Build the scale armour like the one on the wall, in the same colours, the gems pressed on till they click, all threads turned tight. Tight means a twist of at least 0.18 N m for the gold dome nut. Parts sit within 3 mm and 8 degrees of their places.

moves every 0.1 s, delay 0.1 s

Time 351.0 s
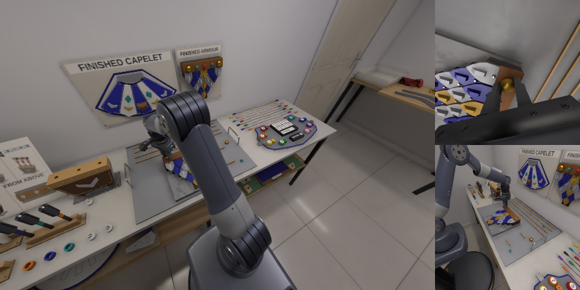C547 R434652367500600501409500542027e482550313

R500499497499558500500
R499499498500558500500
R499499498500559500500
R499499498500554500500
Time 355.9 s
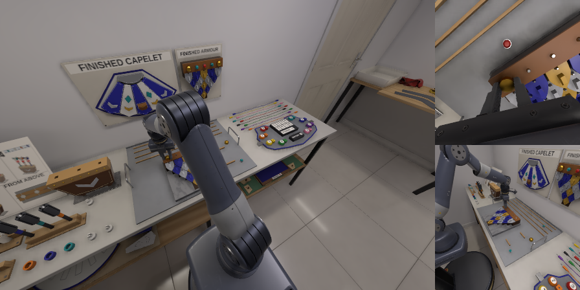C547 R434652366501600500600499510026e482550313

R501500500500555500500
R501500500500555499500
R501500500500555499500
R501500499500555499500
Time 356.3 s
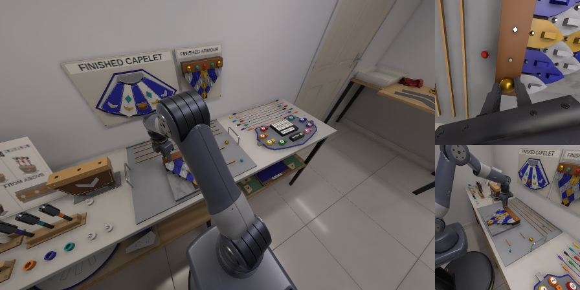C547 R434652366500600500573500432026e482550313

R501500499500555499500
R502500499500556499500
R502500499500555500500
R502500498500555500500
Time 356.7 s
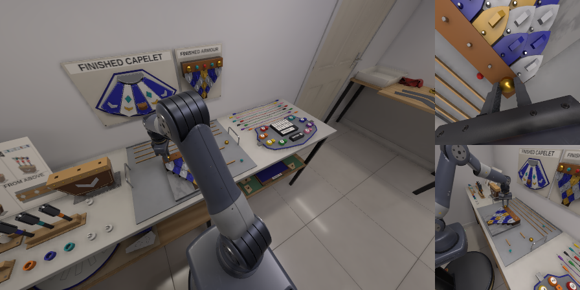C547 R434652366501600500499500400026e482550313

R502500498500555499500
R502500498500556499500
R501500498500555499500
R501500498500555499500
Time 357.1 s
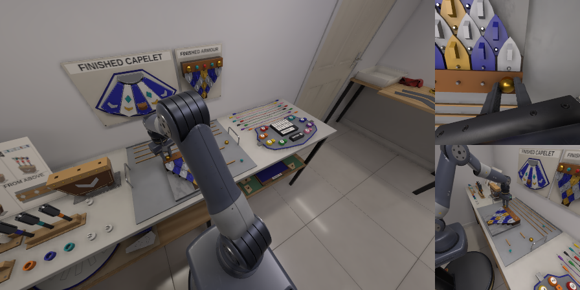C547 R434652366500600500425500434026e482550313

R501499498500555500500
R501499497500555500500
R501499497500556500500
R500499497500556500500
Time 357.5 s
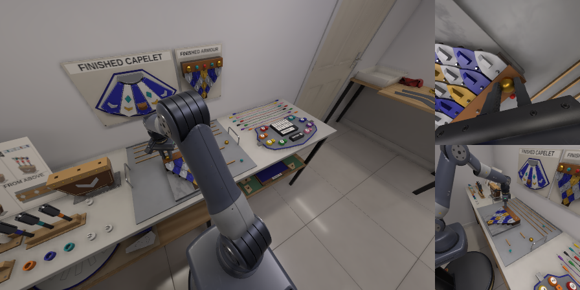C547 R434652367500600500400500500026e482550313

R500499497499555500500
R500499499499556500500
R502499500500557499500
R502499499500554499500
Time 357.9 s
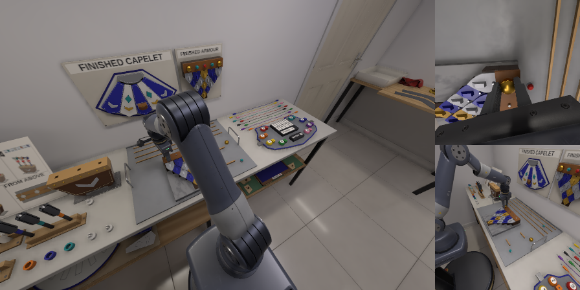C547 R434652366500600500441500581026e482550313

R502499499500545500500
R502500499500535500500
R501500498500525500500
R501499498500515500500
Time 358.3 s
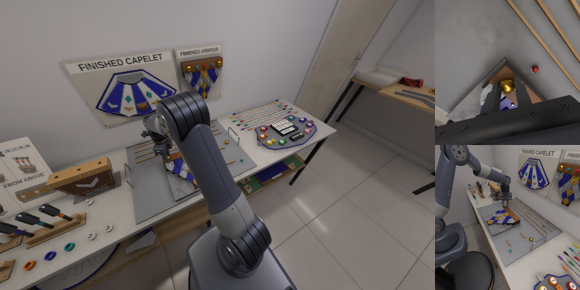C547 R434652366500600500504500600027e482550313

R501499498500508500500
hold
hold
R501499498500511500500
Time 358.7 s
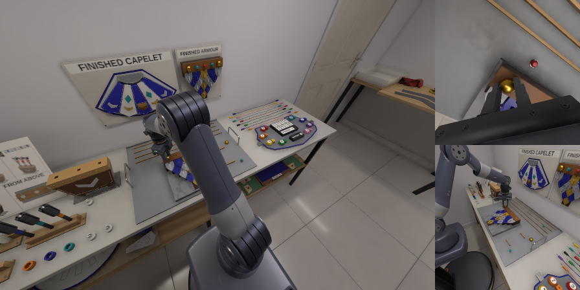C547 R434652366500600501519499598025e482550313

R501499498500521500500
R501499498499516500500
hold
hold
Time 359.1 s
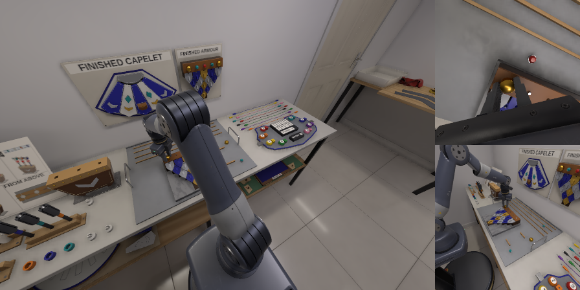C547 R434652366500600501536499593026e482550313

R501499498500502500511
hold
hold
hold
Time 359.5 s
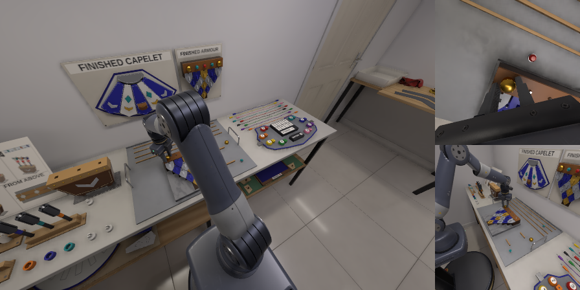C547 R434653366501600500538499593032e482550313

R501498500
R501489500
R503480501500497500500
R514477507500484500500
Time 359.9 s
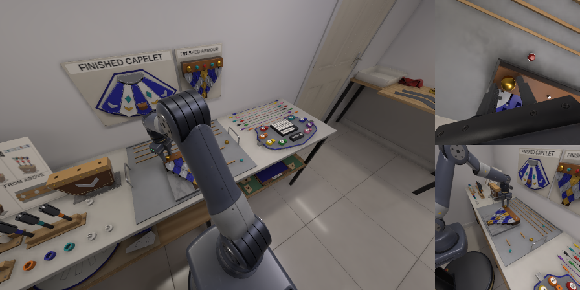C547 R434649366501600500538499593037e483549312

R527479514500471500500
R537488520499460501500
R543497523499452501500
R547501525500448500500
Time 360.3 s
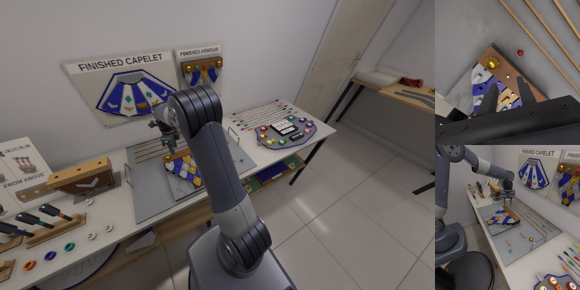C547 R444643372500600500500500600037e489546312

R546502524501448500500
R545502524501449501500
R545502524500449500500
R545503524500448500500
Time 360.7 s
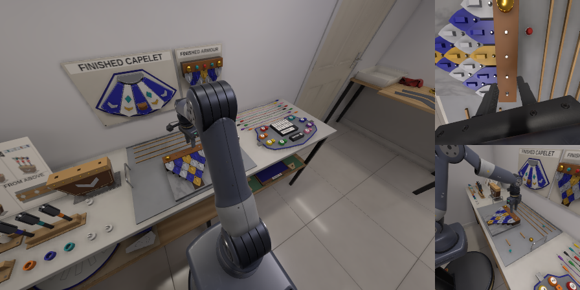C547 R466644384500600500423500564037e497545317

R545504524500448500500
R545508524501449500500
R546513524501448500500
R545517524501448500500
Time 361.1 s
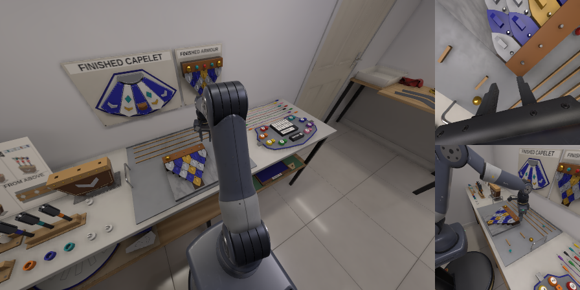C547 R486647395500600500400500492037e505548323

R545520524500448500500
R545521524500449500500
R542520522501452500500
R535519518501460500500
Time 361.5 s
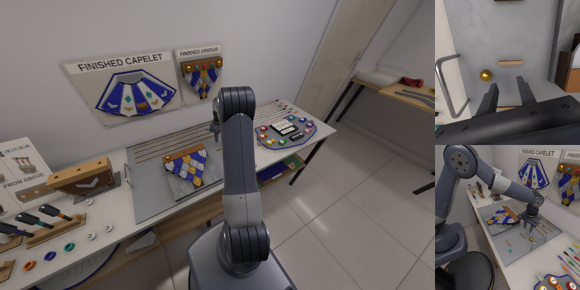C547 R505656406500600499434499425037e512555333

R525517512501470500500
R513510506501484500500
R504502501501495500500
hold
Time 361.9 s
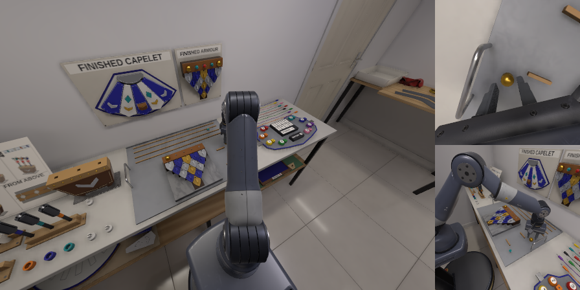C547 R514662411500600500466500406037e517561339

hold
hold
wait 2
R499499500
hold
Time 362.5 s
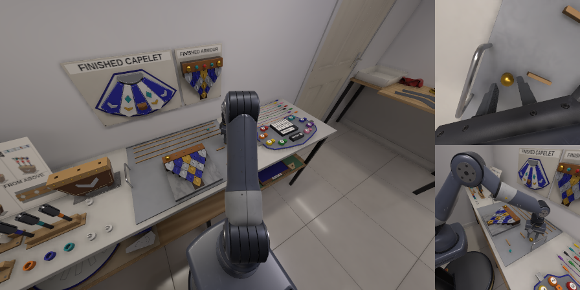C547 R514662411500600500466500406037e518560339

hold
hold
R501505499500495500500
R502511498500490500500
R501512498500491500500
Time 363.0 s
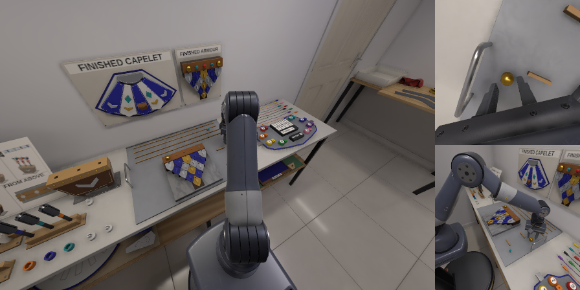C547 R514662412500600500467500406037e517561339

R500509499500494500500
R500506499
R501504499500499500480
hold
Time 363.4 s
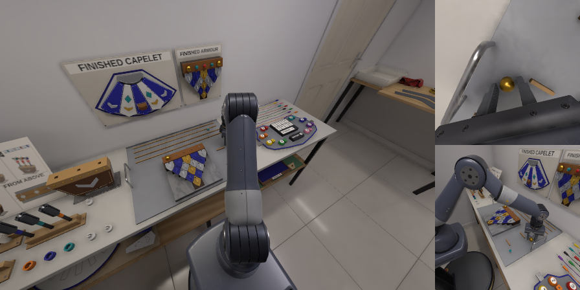C547 R514667411500600500478500402037e517563341

hold
hold
R499497499500499500500
R495490497500493500500
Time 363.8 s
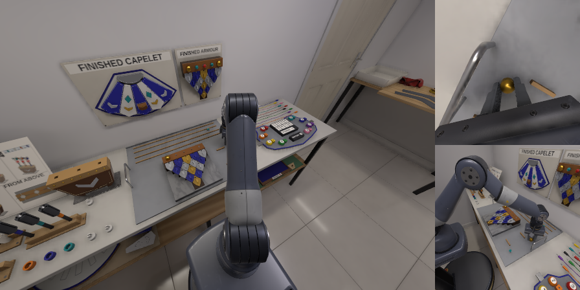C547 R514668411500600500479500402026e517563341

R488483493501485500500
R477480486501471500500
R468479481500458500500
R463479479500451500500
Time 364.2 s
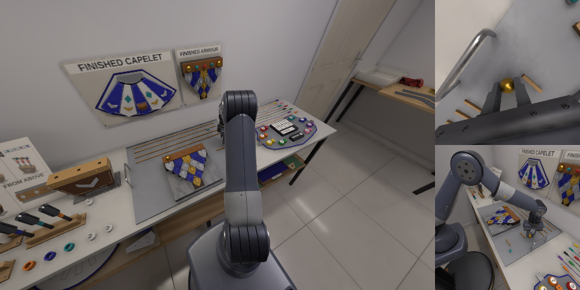C547 R509662408500600500503500400026e515558337

R462479478500450500500
R461479478500450501500
R462480478500451501500
R463484478500450500500
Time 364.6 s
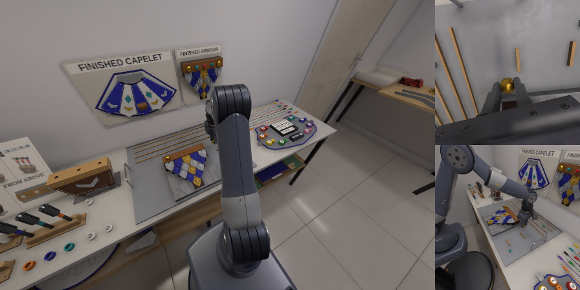C547 R492653399500600500570500429026e508551328

R465488479500452500500
R469495482500458501500
R476501486500468501500
R486502492500482500500
